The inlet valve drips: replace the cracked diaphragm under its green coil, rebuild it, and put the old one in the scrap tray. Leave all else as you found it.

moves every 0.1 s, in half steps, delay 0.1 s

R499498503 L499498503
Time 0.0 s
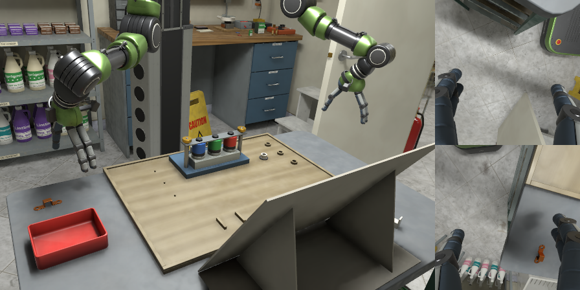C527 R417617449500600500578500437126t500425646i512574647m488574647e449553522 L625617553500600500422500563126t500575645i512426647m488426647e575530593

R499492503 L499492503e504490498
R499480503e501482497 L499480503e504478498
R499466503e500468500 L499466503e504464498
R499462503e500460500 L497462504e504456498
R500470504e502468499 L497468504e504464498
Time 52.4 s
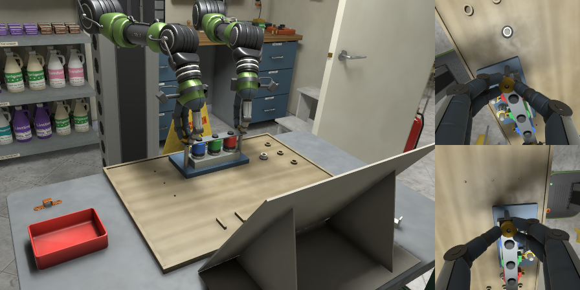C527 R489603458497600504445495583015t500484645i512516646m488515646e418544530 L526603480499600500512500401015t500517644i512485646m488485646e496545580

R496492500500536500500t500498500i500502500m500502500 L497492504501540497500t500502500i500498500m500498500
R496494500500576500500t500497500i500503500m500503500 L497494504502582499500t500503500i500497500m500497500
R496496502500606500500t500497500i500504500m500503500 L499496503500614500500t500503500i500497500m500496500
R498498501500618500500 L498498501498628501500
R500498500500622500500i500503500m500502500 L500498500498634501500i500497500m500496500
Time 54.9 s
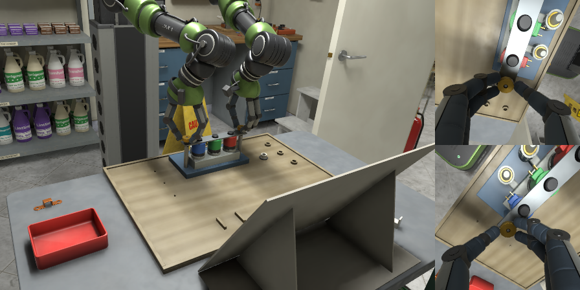C527 R489603458505600499598495483020t500480645i512518647m488517646e440525512 L525603481500600500433500574019t500518646i512482646m488481647e509519545

R498498501500458500500t500499500m500498500 L499498503498456501500t500496498i500502499m500503499
R498498501500420500500t500507497i500493497m500496498 L499498503497412499500t500489495i500506497m500508497
R498498501500392500500t500514495i500488496m500492496 L499498503497382499500t500481492i500510496m500513495
R499496503500382500500t500518493i500485494m500488495 L499496503498372501500t500480491i500511496m500514495
R499496503500378500500t500517493i500485494 L498496501498368501500i500511496
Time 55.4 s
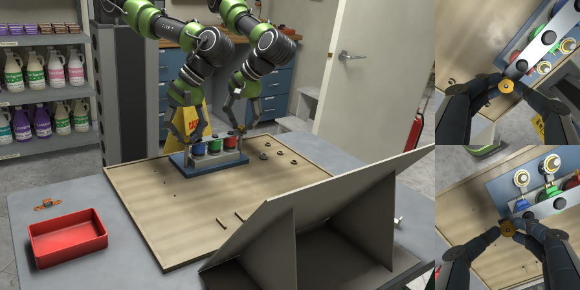C527 R489603458506600502597494521016t500482645i512516647m488514646e438529516 L525603481501600500408501539015t500517645i512484646m488484646e509526552

R499496503498378501500 L500496500498368501500i500512496
R499496503497378499500 L501496502498368501500t500482492
R499496503497378499500 L501496502496368502500
R497496504499378498500 L502496504497366499500
R497496504499378498500 L502496504497366499500
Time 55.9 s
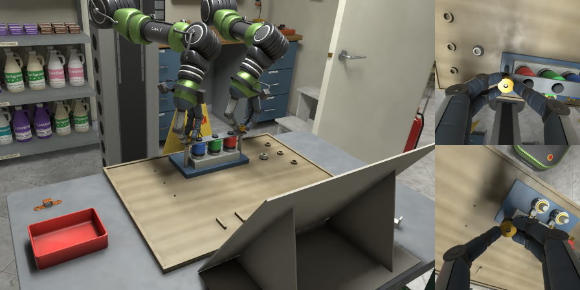C527 R489603458501600506532494594014t500483644i512516647m488513646e428538525 L525603480500600501423501436014t500516645i512484646m488485646e504539569

R497496504499378498500 L502498504497368499500
R498496501496384497500 L500496504497374499500
R498496501496410497500 L500496504496404497500
R497496499498442496500 L500496504496438497500
R496496500499472498500
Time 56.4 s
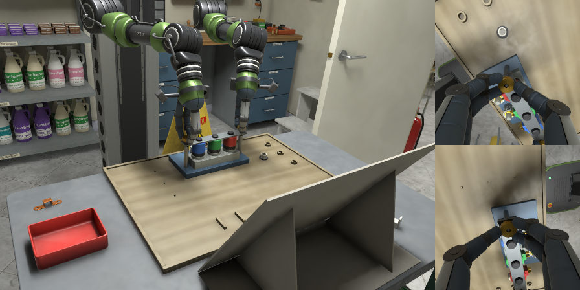C527 R489603458497600505452494588014t500483644i512516647m488513646e419543529 L526603480500600500503500400014t500516645i512485646m488485646e497544579

L500496504499488498500
hold
hold
hold
R497494499t500512496i500488496m500491497 L500494504t500486495i500508497m500508497
R497492499500508500500t500504499i500496499m500497499 L498492505502506499500t500495498i500503499m500503499
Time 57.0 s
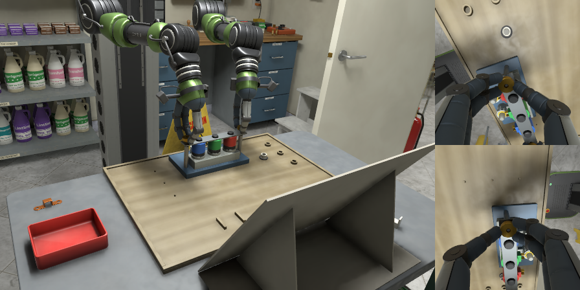C527 R489603458497600505445494583014t500483644i512516647m488513646e418544530 L526603480500600500511500401014t500516645i512485646m488485646e496545580

R496492500500542500500t500499500i500501500m500501500 L498492505502540499500t500501500i500499500m500499500
R496492500500580500500t500498500i500502500m500502500 L497494504502578499500t500502500i500498500m500498500
R496494500500610500500t500497500i500503500m500503500 L497496504499606498500t500502499i500496500m500496500
R496496500500620500500t500497499i500504499m500503499 L498496501498616501500t500502499i500495500m500495500
R498498501498622501500 L498498501498618501500t500503499i500495500m500495500
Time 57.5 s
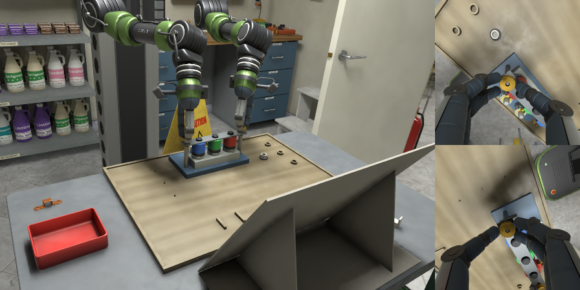C527 R489602458499600507491493599021t500479645i512518647m488517646e421542529 L525602481501600501465501406021t500521646i512482646m488483646e498544578

R498498501498622501500i500502500 L500496500500618500500t500503500m500496500
R500498500498622501500t500500501i500503500m500503500 L498498501500618500500
R498496501499622503500t500500501m500503501 L498498501501616502500
R497496504501622502500t500499501m500503501 L498498501501616502500
R497496504501622502500 L499496503503616501500
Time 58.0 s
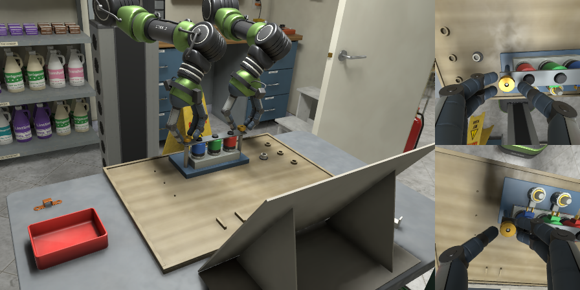C527 R489602458505600504575494566027t500478645i512522646m488521646e431536523 L525603481501600499405501469029t500524645i512478646m488478646e506537567

R497498504501622502500 L497496504503616501500
R497498504501616502500m500501500 L497496504503612501500
R495500503501590502500 L497500504501586502500
R495500503501558502500 L497500504500556500500
R496500502500528500500 L497500504500528500500
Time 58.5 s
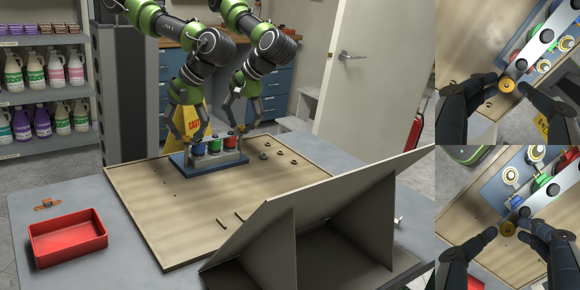C527 R489603458505600499599495489028t500477645i512523646m488522646e439526513 L526603481500600499411500546029t500524645i512478646m488478646e510525552

hold
hold
hold
hold
R497498504500496500500t500504500i500496500m500495500 L499498503502496499500t500496500i500504500m500504500
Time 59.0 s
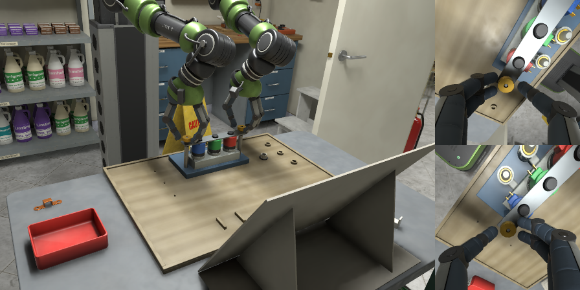C527 R489603458505600499598495481028t500477645i512523646m488522646e440525511 L525603481500600499416500554029t500524645i512478646m488478646e510523550

R497498504500492500500 L499498503502492499500
Rt500505500i500496500 Lt500496500i500504500m500504500
Rt500504500i500496500m500495500 Lt500496500i500504500m500504500
Rt500499500i500496500m500495500 Lt500496500i500504500m500504500
R499498503500492500500t500499500i500496500m500498500 L497498504500492500500t500496500i500504500m500504500
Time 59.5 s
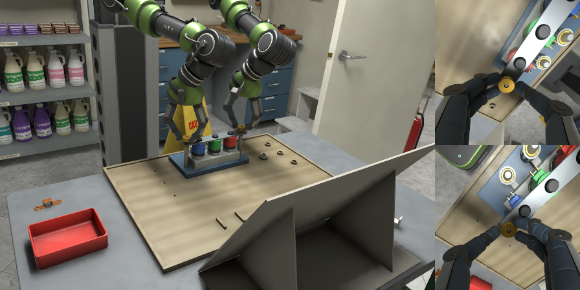C527 R488603458505600499599495485019t500481646i512518646m488517647e440525512 L526603481500600500414500551019t500519645i512482646m488483646e510523550

R499498503500458500500t500503499i500499500m500498499 L496498502500460500500t500499500i500501500m500501500
R498498501500420500500t500512496i500495498m500494497 L498498501500424500500t500493497i500505498m500505498
R498498501499394498500t500518493i500490496m500489496 L499498503499398498500t500486494i500510496m500510496
R499496503499382498500t500519492i500488495m500488495 L499496503497388499500t500482492i500512495m500514494
R499496503500380500500 L499496503497384499500m500513495
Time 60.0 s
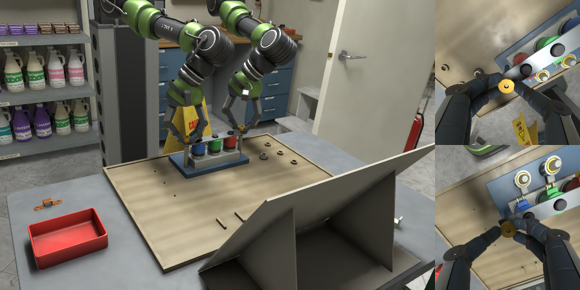C527 R488603458506600502595494532015t500483645i512516646m488515646e437529516 L525603481501600501400501507015t500517645i512484646m488484646e509529556

R499496503498378501500i500488495m500488495 L498496501498384501500i500512496m500513495
R500496504497380499500t500516493 L499496503498384501500
R500496504497380499500 L499496503497386499500
R500496504499380498500 L499496503497386499500
R500496504499378498500 L501496502497384499500
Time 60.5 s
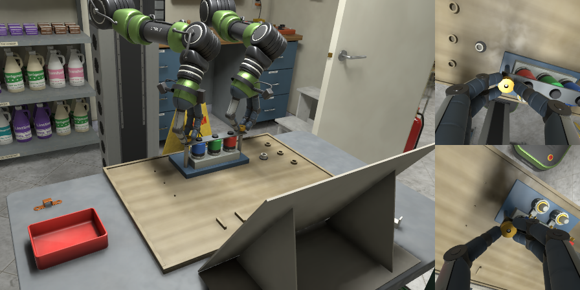C527 R489603458502600506532494595014t500484644i512516646m488514646e427539525 L525603480500600502432501427014t500516645i512485646m488485646e503540571

R500496504499378498500 L502496504497384499500
R499496503498384496500 L499496503496390497500
R499496503498412496500 L499498503498416496500
R497496504498444496500 L499498503498444496500
R497496504499472498500 L499496503
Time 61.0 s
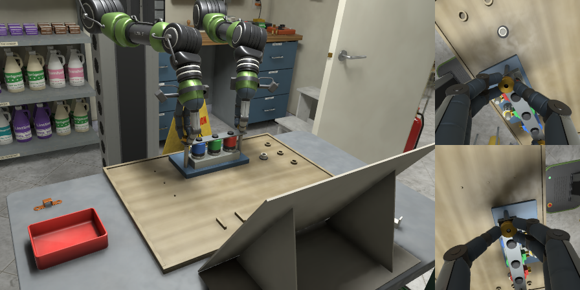C527 R489603458497600505452494588014t500484644i512516646m488514646e419543529 L526603480499600500504500400014t500516644i512484646m488485646e497544580

L500492504
hold
Lt500487495i500511496m500510497
Lt500489496i500509496m500508497
Lm500509497
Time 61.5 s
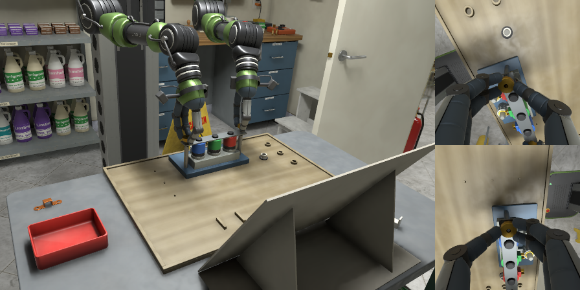C527 R489603458497600505445495583014t500484644i512516646m488514646e418544530 L526602480500600500511500401015t500516644i512484646m488485646e496545580

L499498503500498500500i500509497m500509497
R496496502500500500500
hold
Lt500489496
Rt500513495i500491497m500491497
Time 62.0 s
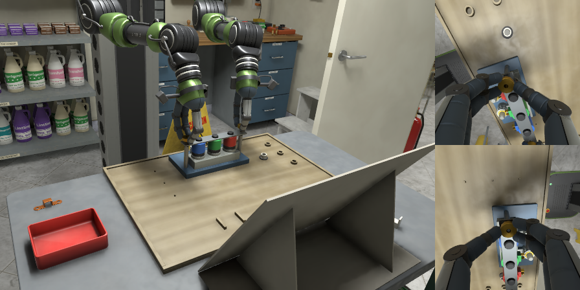C527 R489603458497600504445495583014t500484644i512516646m488514646e418544530 L526602480500600500512500401015t500516645i512484646m488485646e496545580

R496494502t500504499i500497499m500497499
R496492502500508500500t500499500i500501500m500501500
R496492502500542500500t500498500i500502500m500502500
R496492502500582500500t500497500i500503500m500503500
R498496501500610500500i500504500m500503500
R498498501500620500500t500499499
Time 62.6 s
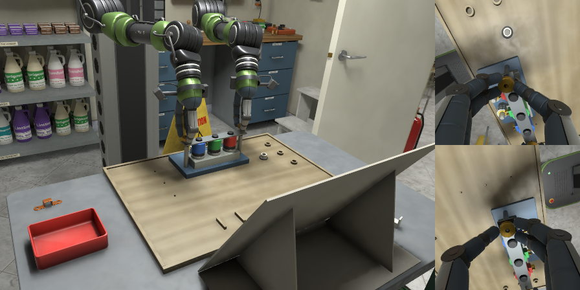C527 R489602458498600505464494593021t500480645i512518646m488517646e419543530 L526602480500600500512500401015t500516645i512484646m488485646e496545580

R498498501500622500500
R498496501498622501500
R498496501499622503500t500499500m500502500
R499496503499622503500i500501500
R497498504501622502500t500498501m500503500
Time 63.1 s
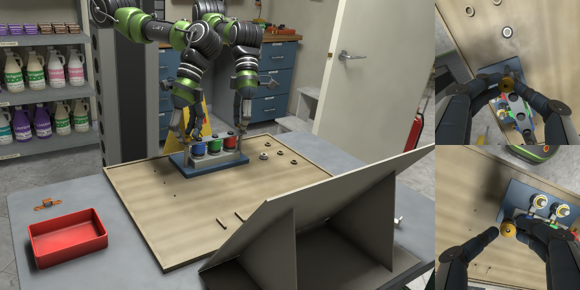C527 R489602458504600505561494579025t500478644i512521646m488520646e429538524 L526602480500600500512500401015t500516645i512484646m488485646e496545580

R497498504501620502500i500502500
R497498504501620502500
R497498504501616502500
R496500502501590502500
R496500502501558502500
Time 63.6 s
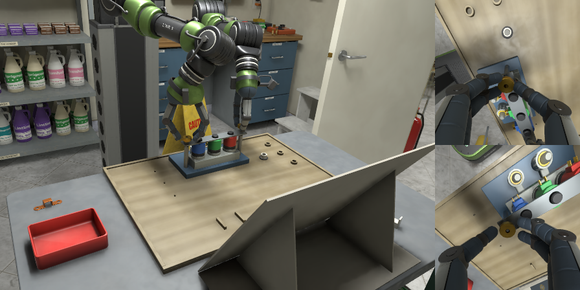C527 R489603458506600500600494500029t500477645i512523646m488522646e438528515 L526602480500600500512500401015t500516645i512484646m488485646e496545580

R497500504500528500500
hold
hold
hold
R498498501500496500500t500504500i500497500m500496500
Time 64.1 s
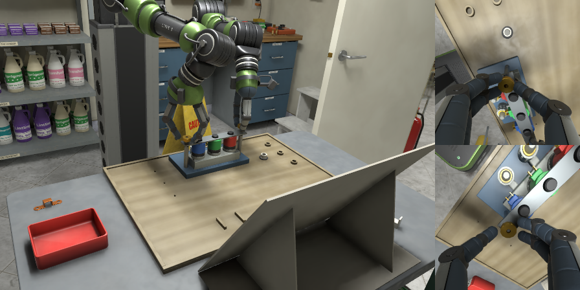C527 R488603458505600499598495481029t500477645i512523646m488522646e440525512 L526602480500600500512500401015t500516645i512484646m488485646e496545580

R498498501500492500500
Rt500505500i500496500m500496500
Rt500505500i500496500m500496500
Rt500505500m500496500
R499498503500492500500t500499500i500496500m500496500
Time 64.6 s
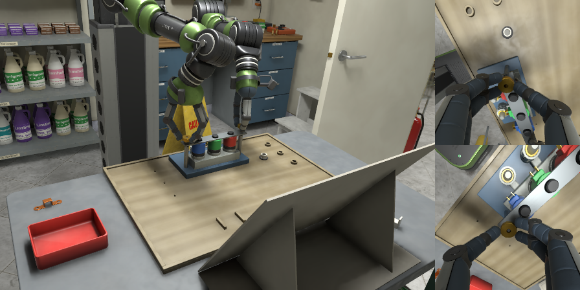C527 R488603458505600499599495485019t500482646i512518646m488518646e440525512 L526602480500600500512500401015t500516645i512484646m488485646e496545580

R498498501499458498500t500501499i500501500m500499500
R500498500499420498500t500508497i500496499m500496498
R498498501500394500500t500516494i500492497m500492497
R499498503500384500500t500520492i500487495m500488495
R499496503498380501500t500518492
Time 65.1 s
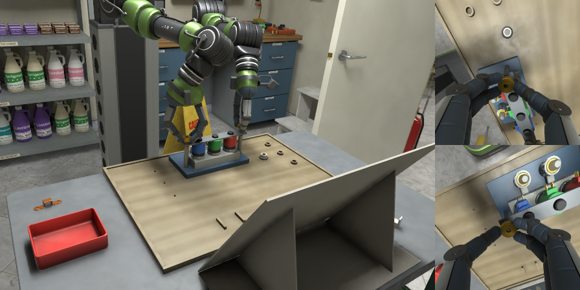C527 R488603458506600503595494532015t500484645i512517646m488515646e437529516 L526602480500600500512500401015t500516645i512484646m488485646e496545580

R502496504497378499500
R502496504497378499500m500488496
R500496504499380498500
R500496504499380498500
R500496504499380498500
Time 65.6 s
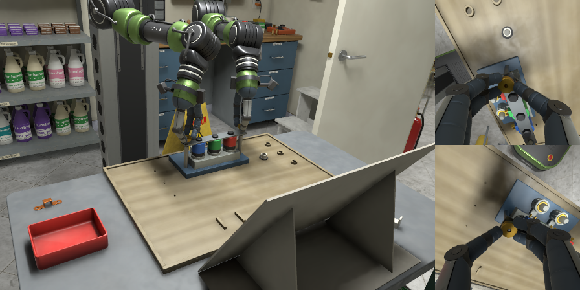C527 R489603458502600506532493595014t500484645i512517646m488515646e427539525 L526602480500600500512500401015t500516645i512484646m488485646e496545580

R500496504497380499500
R499496503496384497500 Lt500490497i500510496
R499496503498410496500
R498496501498442496500
R496496502499472498500
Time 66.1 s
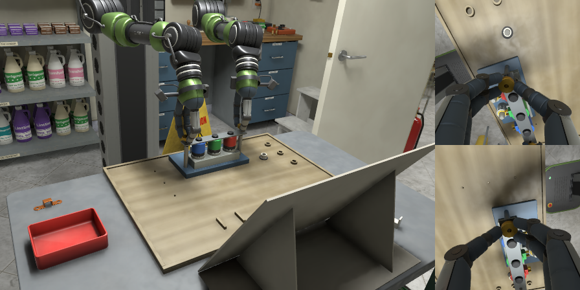C527 R489603458497600505452494588014t500485644i512517646m488515646e419543530 L526602480500600500512500401015t500517645i512485646m488485646e496545580

R498494501
hold
R496494502t500514495m500489496
Rt500515494i500487495m500488495
hold
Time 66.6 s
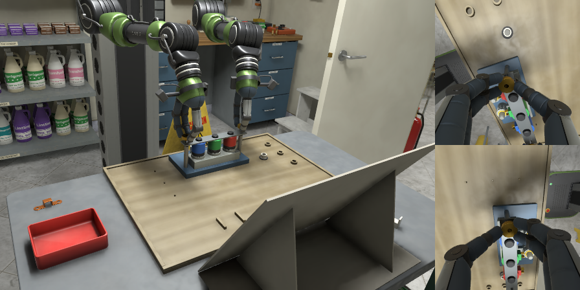C527 R489602458497600504445495584014t500485645i512517646m488515646e418544530 L526602480500600500512500401015t500517645i512485646m488485646e496545580

Rt500516493
R498494501t500515494i500488496m500489496 L499494503t500490496i500508497m500508497
R496476502t500513495i500490496m500491496 L499472503500502500500t500491497i500507498m500506498
R492460497500504500500t500511496i500491497m500492497 L505452509t500492498i500506498
R469466482500508500500t500510496 L524458535500504500500t500493498m500505498
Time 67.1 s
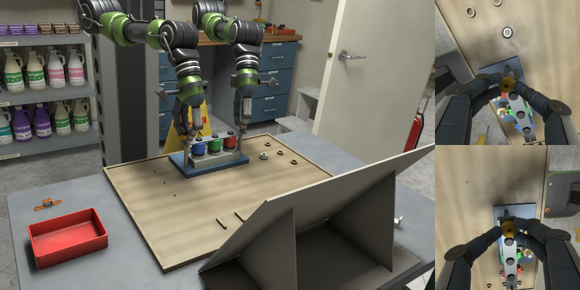C527 R489600458497600504445495584015t500484645i512517646m488515646e418544530 L526600480500600500511500401015t500517645i512484646m488485646e496545580

R448490468500514500500t500508498i500493498m500494498 L547484561500506500500i500506498
R443536468500516500500t500507498 L560528577500508500500t500493498i500505498
R456576475500516500500i500494498 L561564575500508500500t500494498m500505498
R472606485500514500500t500506498i500495499m500496499 L550596562500508500500
R485612492500512500500 L540612547500506500500m500504499
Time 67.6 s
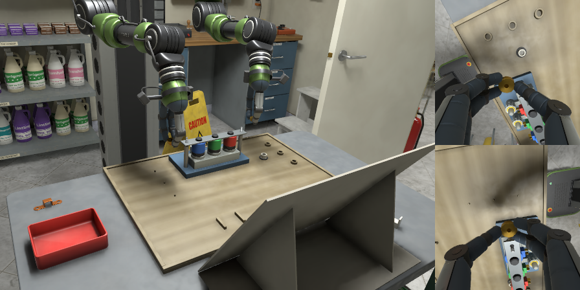C527 R480605452498600505454495589015t500484645i512517646m488515646e415544529 L537603493500600500506500400016t500518645i512484646m488485646e497547588

R492600497500510500500t500507497i500494498m500495498 L524608530500504500500
R496580500500508500500t500508497i500493497m500494497 L512596519502504499500t500493497m500505498
R498554501 L505568509t500492497i500506498m500506498
R497534504 L500544504499502498500t500492497i500507498m500507498
R497518504m500494498 L499520503
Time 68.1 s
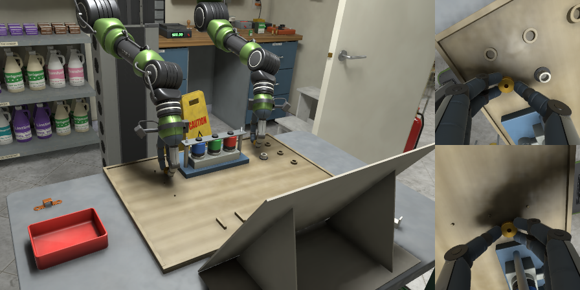C527 R479624451498600506460494591015t500484645i512517646m488515646e417543526 L541623499500600501503501400016t500517645i512484646m488484646e499547589

hold
R499500503
hold
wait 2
L498498501
L499500498
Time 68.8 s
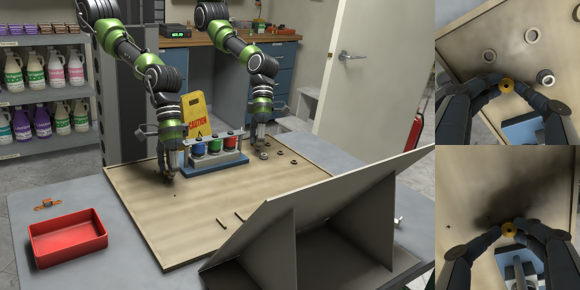C527 R479626451498600505460494592015t500484645i512517646m488516646e417543526 L541626499501600500503500400016t500517645i512484646m488484646e499547589

hold
hold
L498498501
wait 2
Rt500504499i500496499m500497499 Lt500496499i500504499m500503499
Rt500501500i500499500m500499500 Lt500499500i500501500m500501500
Rt500498500i500502500m500502500 Lt500502500i500499500m500498500
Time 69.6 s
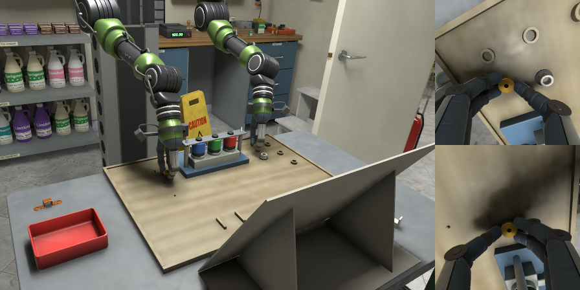C527 R478626451498600505460494592016t500484645i512517646m488516646e417543526 L541626498501600500503500400016t500517645i512484646m488484646e499547588

Rt500497500i500503500m500503500 Lt500503500i500497500m500497500
Rt500496500i500504500m500504500 Lt500504500i500496500m500496500
Rt500491500i500508500m500508500 Lt500508500i500492500m500492500
Rt500490500i500509500m500510500 Lt500511500i500488500m500488500
Rt500492500
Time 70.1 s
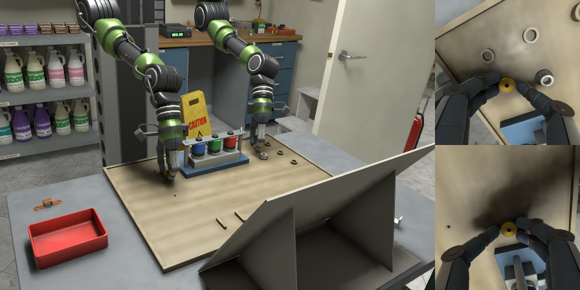C527 R478626451498600505460494592026t500478645i512522646m488521646e417543526 L541626498501600500503500400026t500523646i512479647m488479647e499547588

hold
hold
Rt500499500m500501501
hold
R498486501 L498492501500502500500
R498462501498500501500 L498482501500508500500
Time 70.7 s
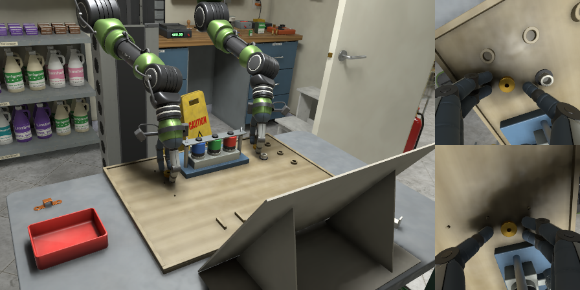C527 R478626451498600505460494592042t500470645i512529646m488529647e417543526 L541626498501600500503500400045t500531646i512470647m488470647e499547588

R502432504499498503500 L499470498500518500500
R505404506497496504500 L501464497500530500500
R513388512498494505500 L500462496502538499500
R523382518498494505500 L502462495502542499500
R539388527498494505500 L501462493502542499500
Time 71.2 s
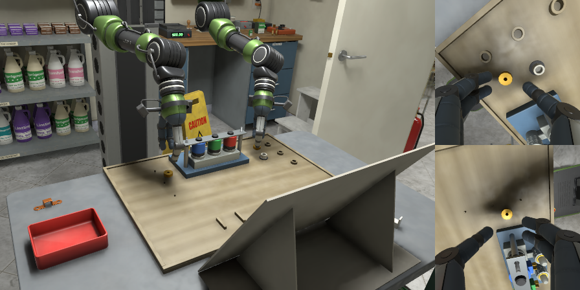C527 R480608452496600504458495591042t500470645i512529646m488529647e415544529 L541620497501600501484501401045t500531645i512469647m488469647e500547588

R555396537496494506500 L503460492502542499500
R571410547496492506500 L501460493502542499500
R584426554498492505500 L502460495502542499500
R582468555499492507500 L502460495501542502500
R568524546497492508500 L500462496503544501500
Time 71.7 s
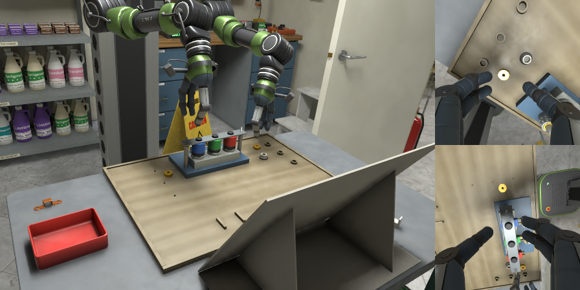C527 R494588461492600501453495588042t500470645i512529646m488529647e422542530 L542611496503600501453502412045t500531645i512469647m488469647e503545584

R545570531497492508500 L499462494503542501500
R522592516498494505500 L499464494503542501500
R505586506499496503500 L499468494503536501500
R497564504 L500474496502528499500
R496538502 L499482498502518499500
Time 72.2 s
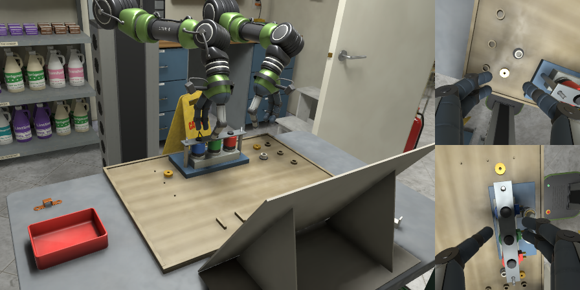C527 R502603466486599499450494586042t500470645i512529646m488529647e429539530 L542604494503600502428503431045t500531645i512469647m488469647e507542579

R496518502 L497488499
hold
hold
hold
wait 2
R498498501
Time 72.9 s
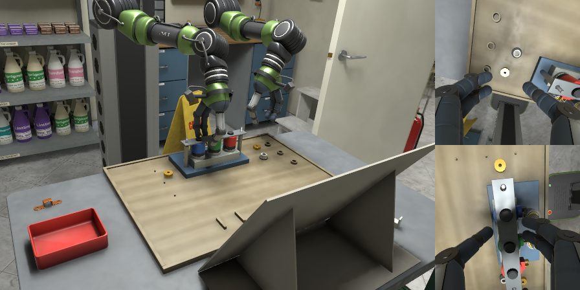C527 R502607466486599499449494586042t500470645i512529646m488529647e429539530 L542602494503600502424504435045t500531645i512469647m488469647e508541577

hold
R498498501
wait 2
R498498501500498500500t500505500i500496501m500494500
R499498503
Rt500505500i500496500m500494500
Rt500505500i500494500m500494500
Rt500505500i500494500m500494500
Rt500505500i500495500m500498500
